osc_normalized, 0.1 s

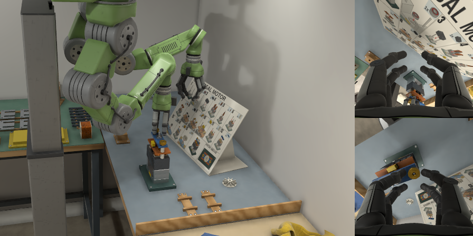R 298 9 988, -1 0 -100, 36 93 0, 30, tips 19 -23 146, 18 23 146, -18 23 146, -18 -23 147. L 475 200 1040, 0 0 -100, 73 -68 0, 30, tips 19 23 147, 18 -23 147, -18 -23 147, -18 23 147. Base. Camera -103 -1388 1703, 29 86 -42, 96 -29 7

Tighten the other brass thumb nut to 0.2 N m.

[0.005, 0.015, -0.001, 0.000, 0.001, 0.222, 0.53, 0.000, 0.000, 0.000, 0.000, 0.000, 0.000, 0.000, 0.000, 0.000, 0.000, 0.000, 0.000, 0.000, 0.000, 0.000, 0.000, 0.000, 0.000, 0.53, 0.000, 0.000, 0.000, 0.000, 0.000, 0.000, 0.000, 0.000, 0.000, 0.000, 0.000, 0.000, 0.000, 0.000, 0.000]
